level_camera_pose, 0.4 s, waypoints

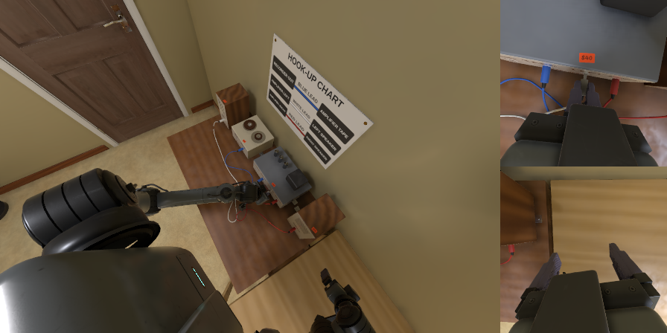R 309 725 -146, 26 94 23, 66 0 -75, 94. L 74 810 219, 41 88 24, 51 0 -86, 12. Base. Head 49 66. Camera 865, 0 91 41, 100 0 0
R577681214526594523566500425094 L518702305541588524551500414012 B500500500 E500500

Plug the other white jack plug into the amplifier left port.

R578681214526594523566500425094 L521702306543587525551500414000 E499500
